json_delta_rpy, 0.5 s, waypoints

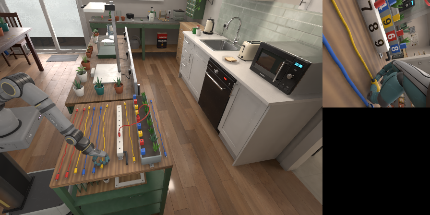R 545 -250 801, -3 -40 -91, 100 -6 0, 4, tips 15 27 91, 15 50 92, 5 37 62. Base. Camera 696 -763 1595, 22 75 -63, 97 -24 6

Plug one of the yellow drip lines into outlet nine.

{"arm": {"position": {"x": 0.0, "y": 0.1, "z": 1.3}, "grip": 0.00, "thumb": {"thumb_x": 1.9, "thumb_y": 12.9, "thumb_z": -7.4}, "index": {"index_x": 2.9, "index_y": -13.1, "index_z": -7.4}, "middle": {"middle_x": 0.0, "middle_y": 0.0, "middle_z": -3.0}}, "base": {"forward": 0.0, "left": -0.2, "turn_left": 0.0}}
